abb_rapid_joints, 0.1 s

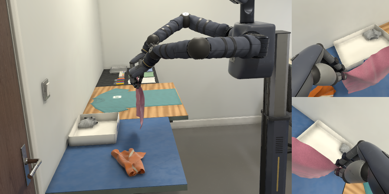R joints 114 39 -123 95 76 -45 63, 632 -173 334, 0 7 -100, 100 8 0, 0, tips 15 44 124, 23 53 126, 4 46 125, -12 47 121, -28 49 109. L joints 96 34 -101 95 66 -48 80, 624 45 334, -1 -38 -92, -100 2 0, 0, tips 13 -40 126, 21 -48 125, 4 -47 125, -12 -47 121, -27 -49 109. Torso joints 823. Base. Camera 556 1844 748, 2 -97 -26, -100 0 -6
T_ROB_R: MoveAbsJ [113.6,38.6,-123.3,95.2,75.6,-45.1,62.6], vmax, fine, tool0;
T_ROB_R: g_MoveTo 0.0;
T_ROB_R: Set_thumb [15.1,43.6,124.1];
T_ROB_R: Set_index [22.5,52.7,126.3];
T_ROB_R: Set_middle [4.4,45.9,124.7];
T_ROB_R: Set_ring [-12.4,46.7,121.4];
T_ROB_R: Set_little [-27.9,49.0,109.4];
T_ROB_L: MoveAbsJ [96.3,34.0,-101.3,95.1,65.5,-47.8,79.8], vmax, fine, tool0;
T_ROB_L: g_MoveTo 0.0;
T_ROB_L: Set_thumb [13.2,-39.7,125.6];
T_ROB_L: Set_index [21.4,-48.2,124.9];
T_ROB_L: Set_middle [3.8,-47.4,125.2];
T_ROB_L: Set_ring [-12.3,-46.6,121.4];
T_ROB_L: Set_little [-27.2,-48.9,109.2];
Set_torso [822.6];
Set_base [0.0,0.0,0.0];

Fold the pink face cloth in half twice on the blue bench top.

T_ROB_R: MoveAbsJ [110.9,36.7,-122.7,90.4,76.5,-43.5,60.2], vmax, fine, tool0;
T_ROB_R: Set_thumb [16.4,60.8,117.2];
T_ROB_R: Set_index [19.8,37.4,120.0];
T_ROB_R: Set_middle [4.9,42.6,122.9];
T_ROB_R: Set_ring [-12.4,47.3,121.4];
T_ROB_R: Set_little [-27.8,49.5,109.4];
T_ROB_L: MoveAbsJ [94.6,32.4,-101.3,90.3,66.6,-45.9,76.5], vmax, fine, tool0;
T_ROB_L: Set_thumb [17.0,-62.4,117.4];
T_ROB_L: Set_index [19.6,-37.7,120.8];
T_ROB_L: Set_middle [4.5,-41.8,122.4];
T_ROB_L: Set_little [-27.1,-48.9,109.2];
